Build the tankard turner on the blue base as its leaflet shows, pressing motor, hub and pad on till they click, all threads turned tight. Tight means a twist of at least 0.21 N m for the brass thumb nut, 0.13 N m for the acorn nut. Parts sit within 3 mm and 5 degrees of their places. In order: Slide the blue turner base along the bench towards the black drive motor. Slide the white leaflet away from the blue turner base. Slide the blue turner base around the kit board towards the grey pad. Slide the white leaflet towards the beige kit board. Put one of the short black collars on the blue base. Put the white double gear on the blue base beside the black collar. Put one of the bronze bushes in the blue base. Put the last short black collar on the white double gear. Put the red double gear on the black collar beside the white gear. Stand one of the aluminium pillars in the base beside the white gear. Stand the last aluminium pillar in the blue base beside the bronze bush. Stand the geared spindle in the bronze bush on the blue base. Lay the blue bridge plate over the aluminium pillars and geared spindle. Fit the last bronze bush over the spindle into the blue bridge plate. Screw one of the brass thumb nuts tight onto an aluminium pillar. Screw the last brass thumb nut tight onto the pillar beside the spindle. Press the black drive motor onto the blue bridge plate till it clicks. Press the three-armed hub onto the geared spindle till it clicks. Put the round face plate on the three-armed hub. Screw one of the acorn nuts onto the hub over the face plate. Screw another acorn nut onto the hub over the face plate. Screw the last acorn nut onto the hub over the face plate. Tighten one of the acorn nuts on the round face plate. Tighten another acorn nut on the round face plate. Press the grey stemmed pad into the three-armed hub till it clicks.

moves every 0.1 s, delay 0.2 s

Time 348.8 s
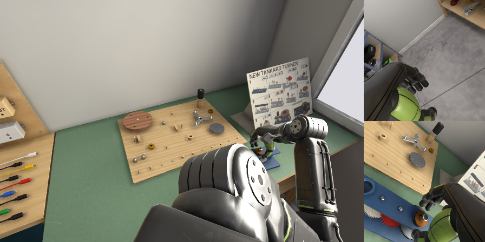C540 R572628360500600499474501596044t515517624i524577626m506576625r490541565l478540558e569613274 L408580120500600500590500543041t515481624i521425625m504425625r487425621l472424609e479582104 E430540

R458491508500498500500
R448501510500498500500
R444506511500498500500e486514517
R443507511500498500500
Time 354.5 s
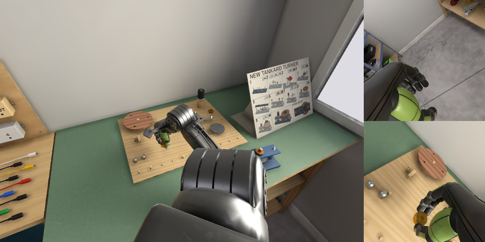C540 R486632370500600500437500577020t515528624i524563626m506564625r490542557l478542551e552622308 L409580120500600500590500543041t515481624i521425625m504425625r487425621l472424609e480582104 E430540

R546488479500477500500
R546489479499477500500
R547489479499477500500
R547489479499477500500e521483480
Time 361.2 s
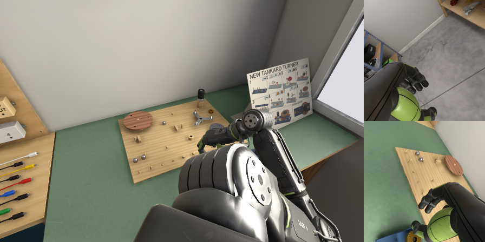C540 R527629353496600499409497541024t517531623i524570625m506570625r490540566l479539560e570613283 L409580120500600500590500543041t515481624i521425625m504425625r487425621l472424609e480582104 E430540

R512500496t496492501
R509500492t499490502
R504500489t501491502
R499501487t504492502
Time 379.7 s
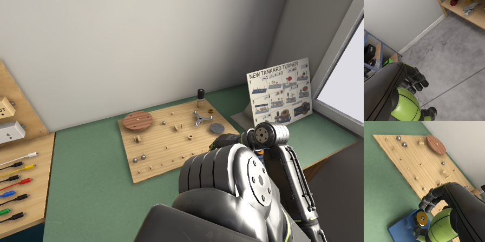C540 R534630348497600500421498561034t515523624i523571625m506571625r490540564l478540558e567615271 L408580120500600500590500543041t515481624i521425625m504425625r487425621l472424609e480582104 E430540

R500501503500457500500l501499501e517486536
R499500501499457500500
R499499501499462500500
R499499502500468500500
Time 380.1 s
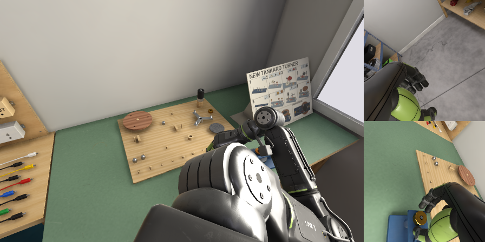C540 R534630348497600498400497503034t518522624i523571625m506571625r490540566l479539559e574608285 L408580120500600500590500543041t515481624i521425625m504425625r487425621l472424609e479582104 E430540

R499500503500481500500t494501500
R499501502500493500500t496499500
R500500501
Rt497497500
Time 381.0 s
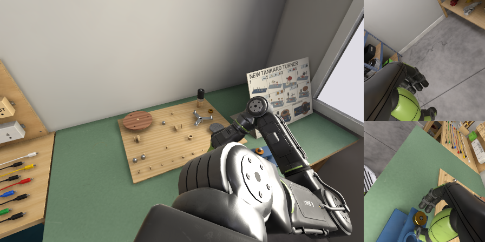C540 R534630348498600497404497472031t514525624i523571625m506571625r490540566l479539560e576605293 L408580120500600500590500543041t515481624i521425625m504425625r487425621l472424609e479582104 E430540

Rt501497501i500496500m500495500
Ri500496500
Ri500496500m500495500
Rt501505499i500499499m500499499
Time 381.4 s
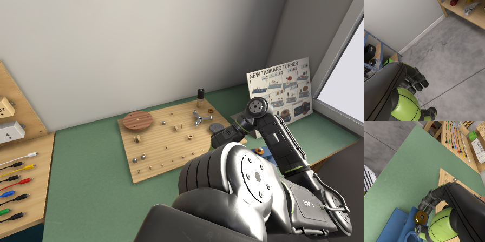C540 R534630348498600497404497472023t514528624i523566625m506565625r490540566l479539560e576605293 L408580120500600500590500543041t515481624i521425625m504425625r487425621l472424609e479582104 E430540

Rt502516496i499495498m500495497r500500498l500500498
Rt503526492i499491497m500491496r500500497l500500497
Rt503526491i498489497m500489495l501500497
Ri498487496m499487495r500500497l501500497
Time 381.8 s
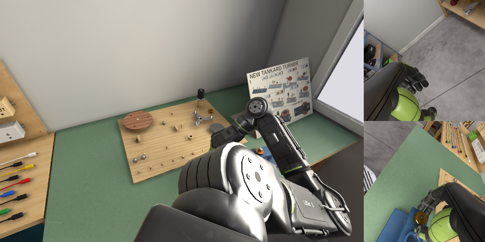C540 R534631348498600497404497472021t515529624i523565625m506564625r490540565l479539559e576605293 L409580120500600500590500543041t515481624i521425625m504425625r487425621l472424609e479582104 E430540

R499500500500503500500r500500497
R499500500500509500500l500500498
R499500500500513500500r500500497l500500498
R499500500500514500500
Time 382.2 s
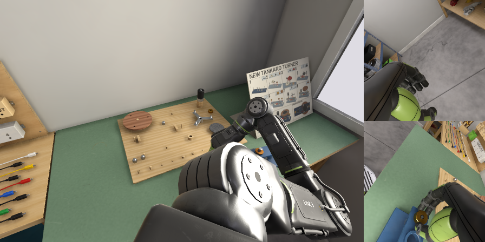C540 R534631348498600497403497476019t514530624i523565625m505564625r490540561l479539555e576606292 L408580120500600500590500543041t515481624i521425625m504425625r487425621l472424609e479582104 E430540

R499500501500512500500t506525491r500501497l500501498
R499500501500508500500
R499500501500505500500
R499500501500505500500r499501499l500501499
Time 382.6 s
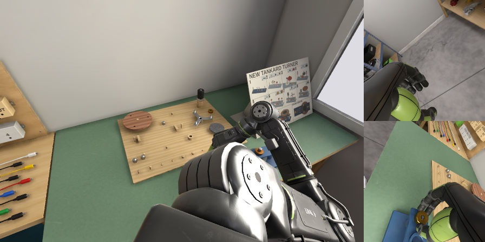C540 R534631348497600498400497494019t511530624i524564625m505565625r491541558l479540553e575607287 L408580120500600500590500543041t515481624i521425625m504425625r487425621l472424609e479582104 E430540

R499500501500505500500
R499500501500498500500
Rt508525490r500501499l500501499
hold
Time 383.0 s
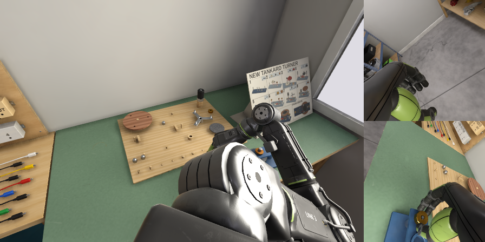C540 R534631348497600498400497499019t511530624i524564625m505565625r490541557l478541552e575608286 L408580120500600500590500543041t515481624i521425625m504425625r487425621l472424609e479582104 E430540

hold
hold
R499500501500505500500
R499500500500510500500t508525491r500501499
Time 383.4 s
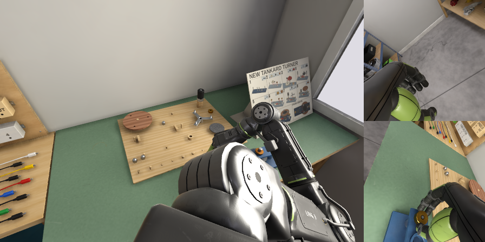C540 R534631348497600498400497496019t512530623i524564625m505564625r490542556l478542551e575607287 L408580120500600500590500543041t515481624i521425625m504425625r487425621l472424609e479582104 E430540

R499500500500512500500
R499500500500512500500
R499500500500509500500
R499500501500506500500
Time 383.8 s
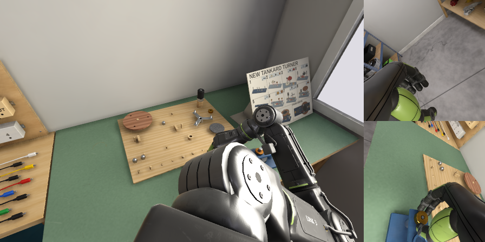C540 R534631348497600498401497511019t512530623i524564625m505565625r490543556l478542551e574609282 L408580120500600500590500543041t515481624i521425625m504425625r487425621l472424609e479582104 E430540

R499500501500505500500
R499500500499505500500t510525491m500486494
R499500501499504500500
R499500501500504500500
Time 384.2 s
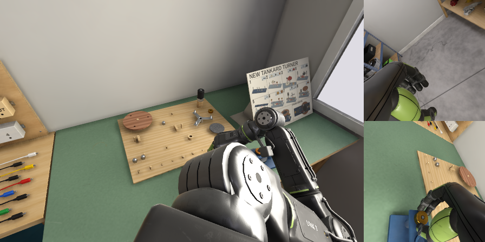C540 R534631348497600498402497519019t511530623i524564625m506565625r490543556l478542551e573610281 L408580120500600500590500543041t515481624i521425625m504425625r487425621l472424609e479582104 E430540

R499500501500500500500
Rt511526491
hold
hold
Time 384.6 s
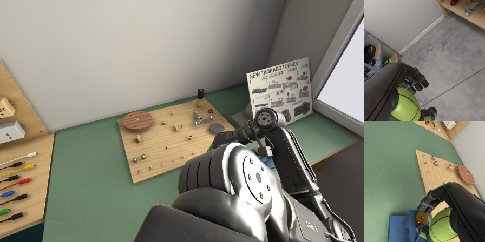C540 R534631348496600498402497519019t512530624i524564625m506564625r490543556l478542551e573610281 L408580120500600500590500543041t515481624i521425625m504425625r487425621l472424609e479582104 E430540

R499500500
Rt509520494i498491498m500490496
R499499500t503507499i499497500m500496499
Rt500499500i500501500m500501500
Rt500497500i500503500m500503500
R500499501t501496500i500505500m500505500
R500498501500500500500t503494500i500507500m500506500r500498504l500498504
Rt503496500i500505500m500504500l500499503
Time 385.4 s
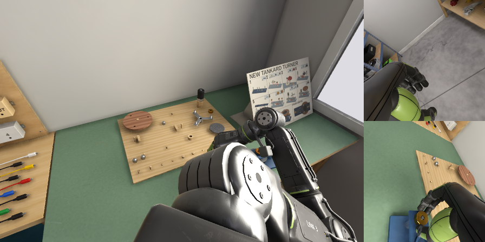C540 R534630348496600498402497520024t511527624i524566625m506567625r490543556l478542551e573609281 L408580120500600500590500543041t515481624i521425625m504425625r487425621l472424609e479582104 E430540

Ri500502500m500501500r500498507l501498506
hold
Rr500500504l500500503
Rr500500502l500500502
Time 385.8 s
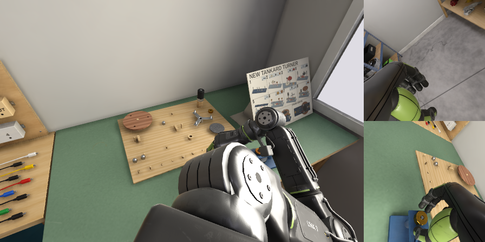C540 R534630348496600498402497520034t514523624i524571625m506571626r490541561l478540556e573609281 L408580120500600500590500543041t515481624i521425625m504425625r487425621l472424609e479582104 E430540

Rt500495500i500505500m500506500r500500502l500500502
Rr500500502
hold
Rm500501500
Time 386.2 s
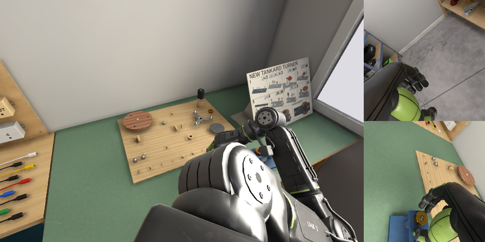C540 R534630348496600498402497520040t515519624i524574625m506575626r490541565l478539559e573609281 L408580120500600500590500543041t515481624i521425625m504425625r487425621l472424609e479582104 E430540

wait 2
R499498501
R499490501
R499481503500502500500
R500480513500510500500
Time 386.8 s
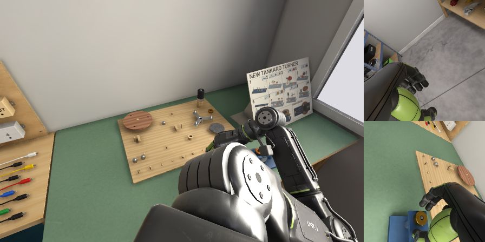C540 R534628348496600498402497520043t515518624i524576625m506576626r490541566l478539559e574609281 L408580120500600500590500543041t515481624i521425625m504425625r487425621l472424609e479582104 E430540

R500484526500520499500
R501494537499528499500
R501502542499533499500
R501506544500535499500
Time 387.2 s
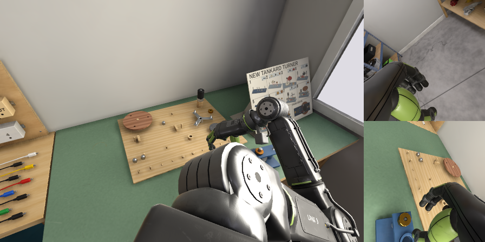C540 R535622358497600498411498545043t515518624i524576625m506576626r490541566l478539559e575607287 L408580120500600500590500543041t515481624i521425625m504425625r487425621l472424609e479582104 E430540

R501506545501536499500e488511518
R501506545501536499500
R501506546501536499500
R501507550500535498500
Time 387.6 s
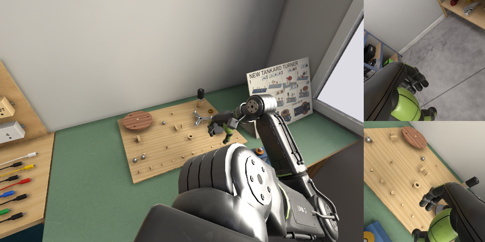C540 R535624376497600499445499584043t515518624i524576625m506576626r490541566l478539559e571611295 L408580120500600500590500543041t515481624i521425625m504425625r487425621l472424609e479582104 E430540

R501507554500534498500
R501508558501530499500
R502508559501525499500
R502508558500520499500
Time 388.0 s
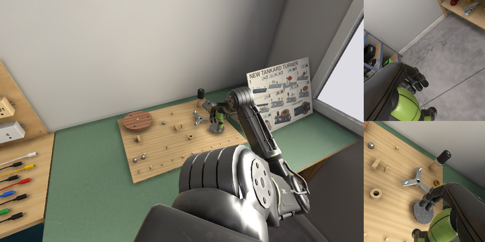C540 R536628399498600499491500600043t515518624i524576625m506576626r490541566l478539559e563612312 L408579120500600500590500543041t515481624i521425625m504425625r487425621l472424609e479582103 E430540

R502508559500516499500
R502508559501514498500
R501508558501513498500
R501508554501511499500
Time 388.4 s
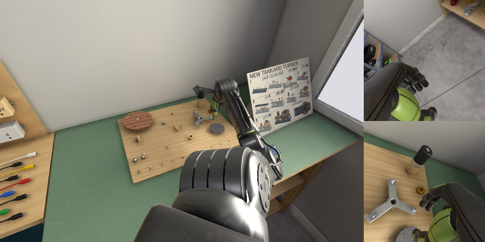C541 R537632424499600499517501599043t515518624i524576625m506576626r490541566l478539559e553605331 L409579120500600500590500543041t515481624i521425625m504425625r487425621l472424609e480582103 E430540

R501508547501509499500
R501511529501506499500
R501514511
R500511501
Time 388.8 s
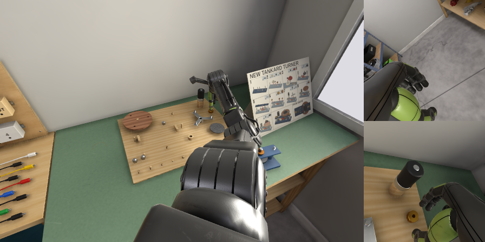C541 R538636443499600499530501595043t515518624i524576625m506576626r490541566l478539559e543595345 L409579120500600500590501543041t515481624i521425625m504425625r487425621l472424609e480582103 E430540

R500503499
hold
hold
hold
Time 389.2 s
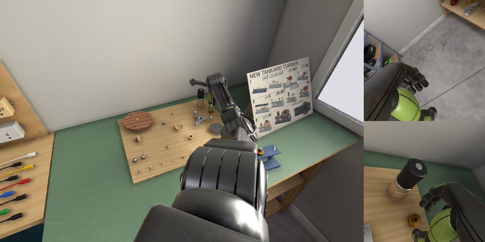C541 R538639444500600499530501595043t515518624i524576625m506576626r490541566l478539559e542595345 L409579120500600500590501543041t515481624i521425625m504425625r487425621l472424609e480582103 E430540

hold
hold
R499499499
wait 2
R499505499501505500500m500499500
R499511499501509500500t501507500i500497500m500496499
R498514500t500503500i500496500m500496500
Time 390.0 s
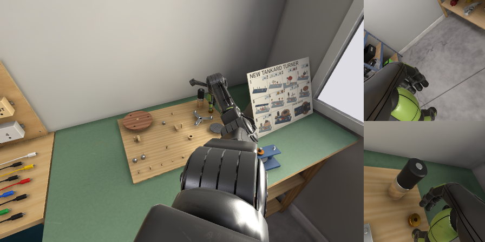C541 R538640444500600500533500594043t515518624i524576625m506576626r490541566l478539559e542596345 L409579120500600500590501543041t515481624i521425625m504425625r487425621l472424609e480582103 E430540

R499512500500502500500t501510499i500495500m500495499r500500499
R499507499t500499500i500499500m501500500r500500501
R499501500m500501500
Ri500501500
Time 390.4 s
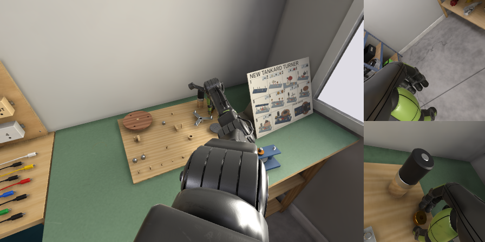C541 R538645443500600500538500592031t515525624i524571625m506571625r490541565l478539559e540597345 L409579120500600500590501543041t515481624i521425625m504425625r487425621l472424609e480582103 E430540

hold
Rt500504500i500495500m500495500
hold
Ri500495500
Rt500503500i500495500m500495500
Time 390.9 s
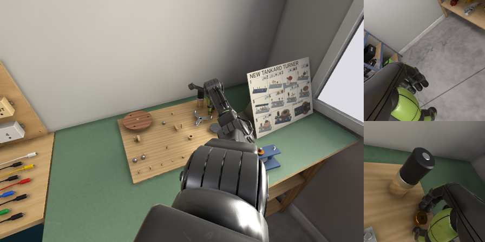C541 R538645444500600500538500592030t515524624i524569625m506569625r490541566l478539559e540597345 L409579120500600500590501543041t515481624i521425625m504425625r487425621l472424609e480582103 E430540

Rt500503500i500495500m500495500
Ri500495500
Rt500501500i500495500
Rt500503499i500498499r500500499
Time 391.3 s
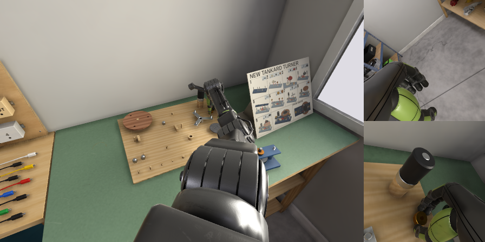C541 R538645444500600500538500592023t515526624i524564626m506565625r490541566l478539559e540597345 L409579120500600500590501543041t515481624i521425625m504425625r487425621l472424609e480582103 E430540

Rt501509498i499497498m500497498r500500498l500500499
Rt501514497i499495498m500494498r500500497l501500497
Rt501514497r500500497
Ri499493499m500494498r500500497
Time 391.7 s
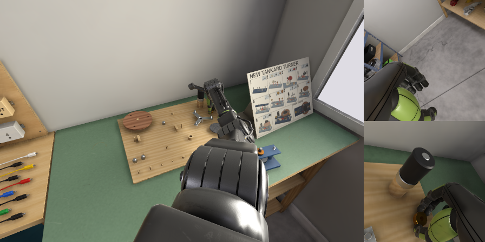C541 R538645444500600500538500592021t515528624i524563625m506564625r490541565l479539558e540597345 L409579120500600500590501543041t515481624i521425625m504425625r487425621l472424609e480582103 E430540

Ri499492498m499493497r500500497l501500498
Rr500500497l500500498
Rr500500497l500500498
R499497499t501513497r500500497l500500498
R499488499
